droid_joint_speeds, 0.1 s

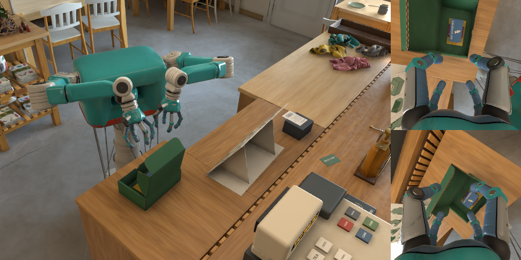R joints 111 50 -75 96 -90 80 62, 535 -98 1105, 48 11 -87, -86 -15 -49, 74, tips 0 -44 123, 43 0 123, 0 43 123, -44 0 123. L joints 103 47 -67 102 -75 83 -22, 437 49 1060, 13 -26 -96, -22 -95 22, 68, tips 0 41 123, 40 0 123, 0 -40 123, -39 0 123. Torso joints 375. Base. Camera 1486 -434 1973, -67 40 -63, 47 88 5

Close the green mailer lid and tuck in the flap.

[0.11, -0.74, 0.04, -1.16, -0.03, -0.12, 0.54, 0.41, 0.000, 0.000, 0.000, 0.000, 0.000, 0.000, 0.000, 0.000, 0.000, 0.000, 0.000, 0.000, -0.48, 0.47, -0.15, 0.67, -0.39, -0.66, 1.81, 0.43, 0.000, 0.000, 0.000, 0.000, 0.000, 0.000, 0.000, 0.000, 0.000, 0.000, 0.000, 0.000, 0.000, 0.000, 0.000, 0.00]
